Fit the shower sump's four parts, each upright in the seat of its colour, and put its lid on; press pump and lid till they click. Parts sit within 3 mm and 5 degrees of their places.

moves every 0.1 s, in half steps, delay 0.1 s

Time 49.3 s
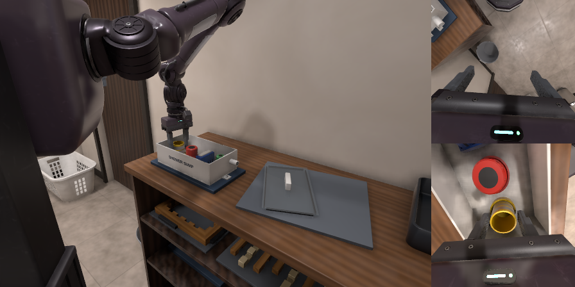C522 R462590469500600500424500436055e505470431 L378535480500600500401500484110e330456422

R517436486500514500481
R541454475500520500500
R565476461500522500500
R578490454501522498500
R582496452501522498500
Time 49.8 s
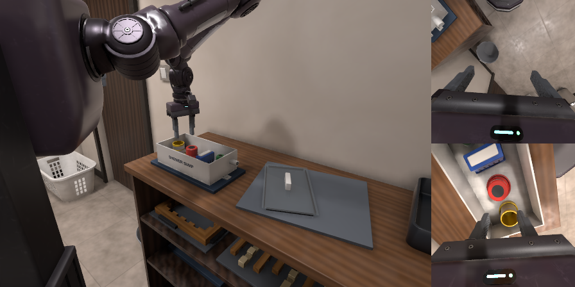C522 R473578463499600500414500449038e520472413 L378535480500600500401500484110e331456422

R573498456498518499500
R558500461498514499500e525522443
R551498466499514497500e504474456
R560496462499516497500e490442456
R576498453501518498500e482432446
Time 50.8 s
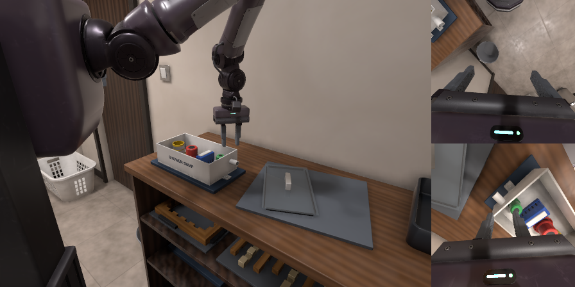C522 R516578439500600501401500484036e520459380 L379535480500600500401500484110e331456422

R587500446500522500500
R589506447498524499500
R588516448498524499500
R584526448500524500500
R580536451501524498500
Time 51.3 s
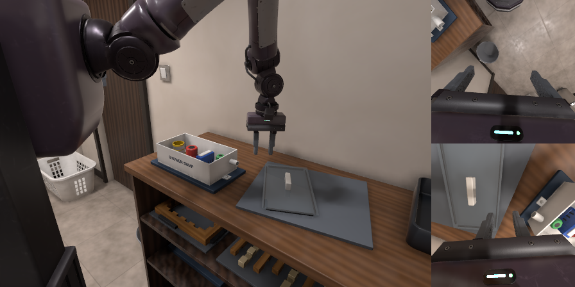C522 R541581425499600500400499507036e519458375 L378535480500600500401500484110e331456422

R569536458501520498500
R550528468500514500500
R528518479498508499500
R509506491499504497500
hold
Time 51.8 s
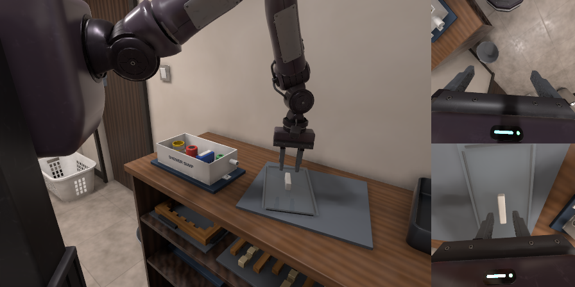C522 R556589416500600500402500521036e523463376 L379535480500600500401500484110e330456422

R497498498
hold
hold
R500514500
R499532502502500501500
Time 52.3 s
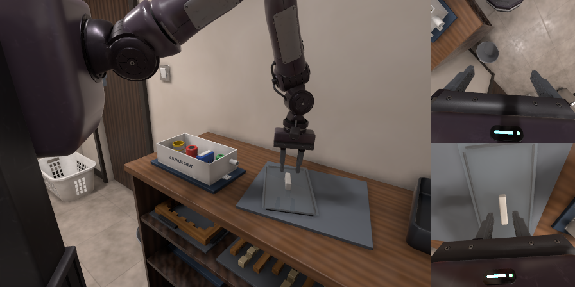C522 R556590417500600500402500521036e523464376 L378535480500600500401500484110e331456422

R498540503
R499540502500500500464
R498536499
R498526499
R499512497
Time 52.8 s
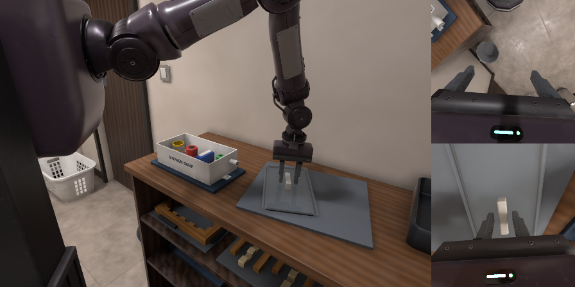C522 R556601418500600500402500521020e527471380 L379535480500600500401500484110e330456422

R497502496
hold
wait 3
R497476496
R497448496
R496418500501492498500
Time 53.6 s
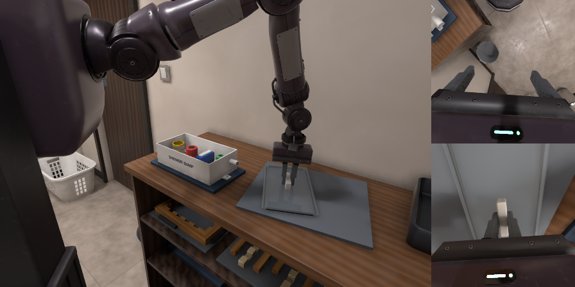C522 R556600417500600500402500521015e526470379 L379535480500600500401500484110e330456422

R490400501500484500500e466438483
R475406509500474500500e464440491
R453428519500466500500
R430458532500464500500
R413480541500464500500
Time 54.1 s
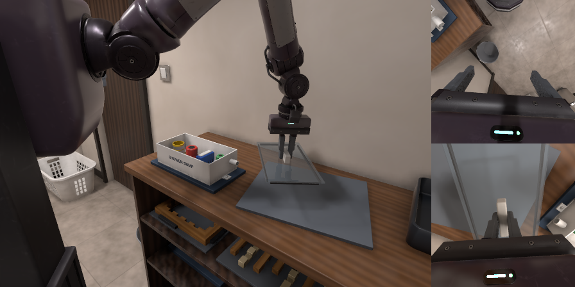C522 R548576421501600500400501499015e516453374 L378535480500600500401500484110e330456422

R404492545502464501500
R401496546502466501500
R400496545500466500500
R400496545500466500500e507510536
R400498545500466500500e511514543
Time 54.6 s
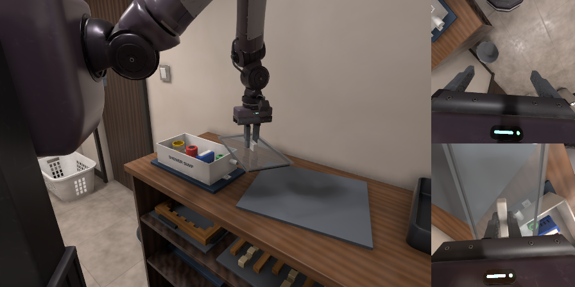C522 R524575433500600500405501468015e516452378 L379535480500600500401500484110e330456422

R400498545500466500500e517524548
R401498546502466501500e518530554
R401498546501466503500e518536563
R401502546499466502500e516544575
R407508544502468501500e504542583
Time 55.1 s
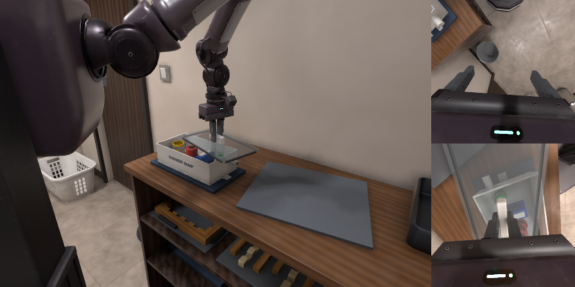C522 R494575447500600500423500436015e520461396 L379535480500600500401500484110e331456422

R426510534502474501500
R448508524502482501500
R472504510502490501500
hold
R498496499
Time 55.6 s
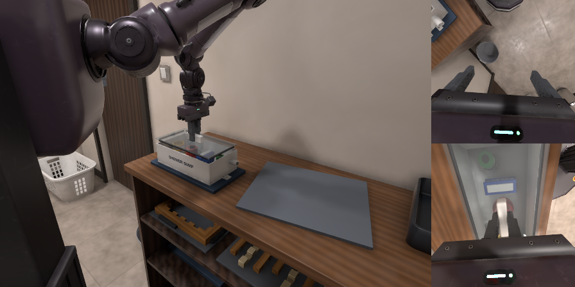C522 R479578454500600500436500423015e519465407 L378535480500600500401500484110e330456422

hold
hold
R499506497
R501514498499500497500
R501516498
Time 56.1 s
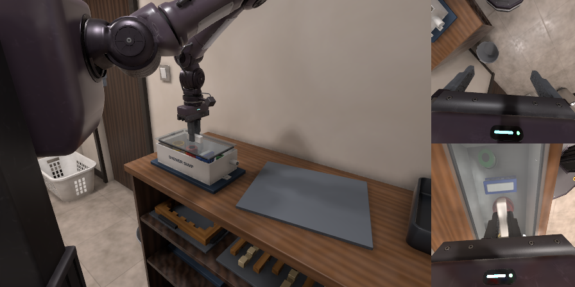C522 R479580454500600500436500423015e518466409 L378535480500600500401500484110e330456422

R499514497
R497514496
R497516496
R499526497
R500532496
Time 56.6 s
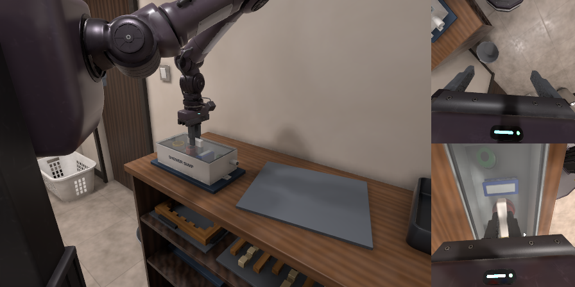C522 R479583455501600500436501423015e518467411 L379534479500600500401500484110e331456422

R499532497
hold
R497522496
R497512496
R497502496
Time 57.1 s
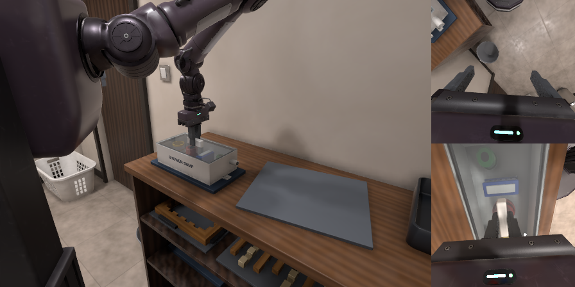C522 R479583455501600500436501423015e518467411 L378535480500600500401500484110e331457423

R497494496
R497492496
hold
hold
hold
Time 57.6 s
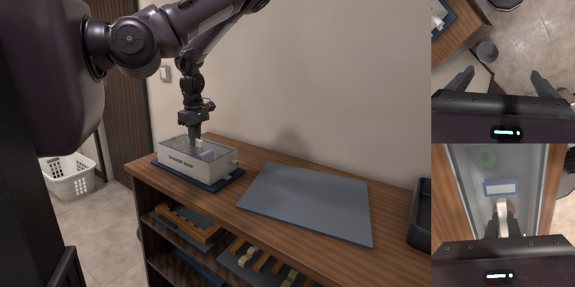C522 R479583455501600500436501423015e518467410 L379535480500600500401500484110e330456422

R497492498500500500517
hold
hold
hold
hold
hold
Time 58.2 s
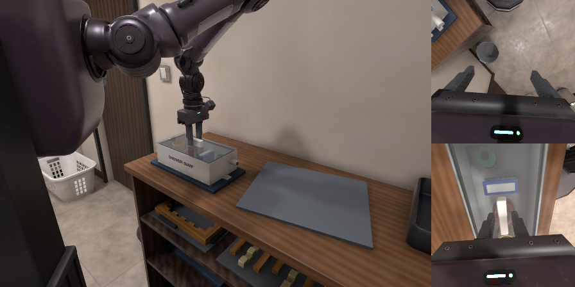C522 R479582455501600500436501423032e518466410 L378535480500600500401500484110e330456422

R502498497
R502482497
R500460496500500500540
R501434494500500500540
R508418490500500500540
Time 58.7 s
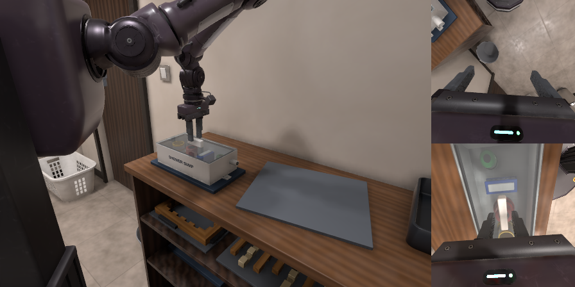C522 R479576455500600500436500423032e519465407 L379535480500600500401500484110e331456422

R520418484500500500540e497466443
R531426481500500500540
R530444483500500500540
R524466486498500499540
R511484492498500499531
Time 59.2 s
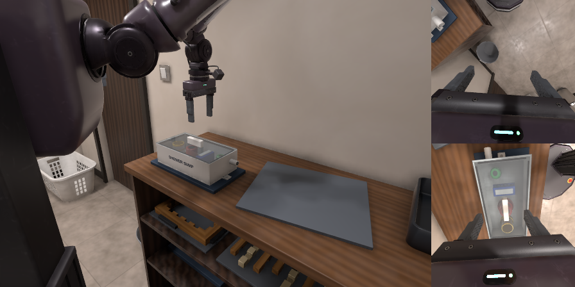C522 R487556451500600500436500423094e519457389 L379535480500600500401500484110e331456422

R502494497
hold
hold
hold
hold
hold
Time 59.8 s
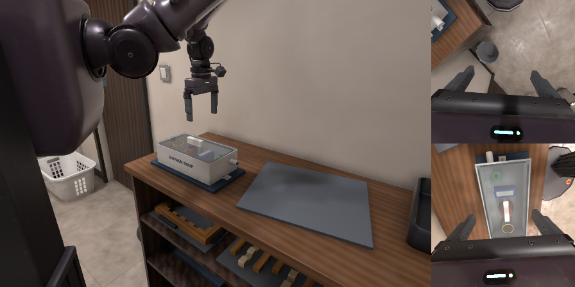C522 R487556451500600500436500423110e518456389 L378535480500600500401500484110e331456422

R497498496
hold
hold
hold
hold
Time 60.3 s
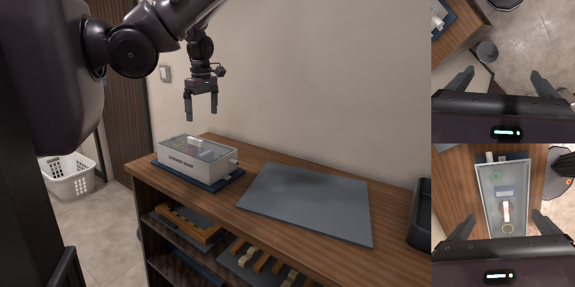C522 R487556450501600500436500423110e518456389 L378535480500600500401500484110e331456422

hold
hold
hold
hold
hold
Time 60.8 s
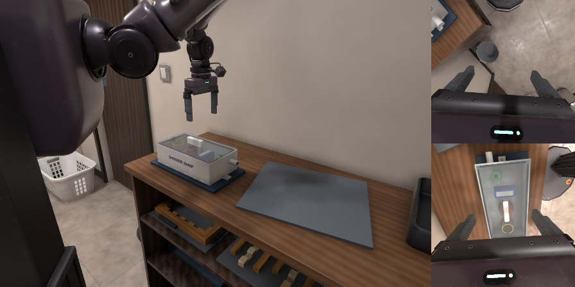C522 R487556450500600500436500423110e518456389 L378535480500600500401500484110e331456422

done
